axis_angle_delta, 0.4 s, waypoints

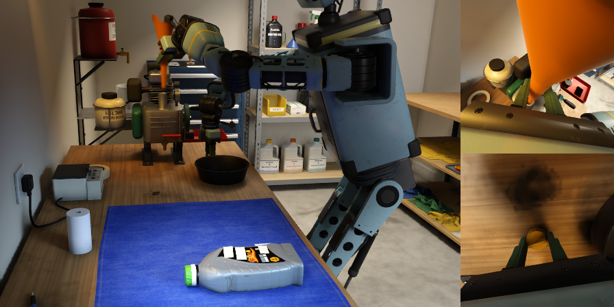R 456 -216 798, 0 -1 -100, -33 94 -1, 39. L 627 -184 1177, 52 -63 -58, -78 -63 -1, 28. Base. Camera 413 1581 1353, -2 -96 -29, -100 1 2

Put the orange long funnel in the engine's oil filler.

right position: 0.0 0.0 -0.1; rotation: 0.57 0.80 -0.19 0.3; gripper: 3.0
left position: 0.2 -0.2 -0.4; rotation: -0.57 -0.49 0.66 0.3; gripper: 2.6
base: 0.0 0.0 0.0
